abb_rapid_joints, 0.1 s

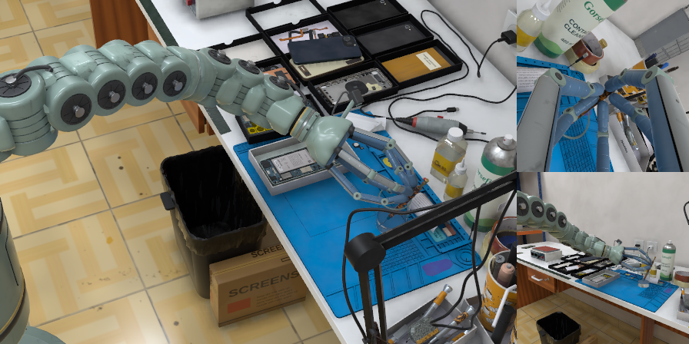R joints 33 28 -25 9 -83 20 -152, 796 -249 116, 59 -75 -29, -79 -62 0, 12, tips 0 -8 190, 13 -4 191, 8 11 191, -9 12 191, -11 -3 192. Torso joints 45. Camera 134 -1015 1158, 30 62 -72, 91 -41 3
MoveAbsJ [33.1,28.5,-24.9,8.8,-83.0,20.4,-152.2], vmax, fine, tool0;
g_MoveTo 12.1;
Set_thumb [0.0,-8.3,190.3];
Set_index [13.3,-4.3,190.6];
Set_middle [8.0,11.1,190.5];
Set_ring [-8.7,12.0,191.2];
Set_little [-10.8,-3.5,191.6];
Set_torso [45.3];

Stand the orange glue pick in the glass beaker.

MoveAbsJ [31.3,27.3,-23.8,9.3,-78.1,19.4,-154.3], vmax, fine, tool0;
g_MoveTo 22.8;
Set_thumb [0.0,-18.3,191.2];
Set_index [15.4,-5.0,191.3];
Set_middle [10.2,13.9,191.0];
Set_ring [-9.8,14.1,191.7];
Set_little [-16.5,-5.1,191.5];
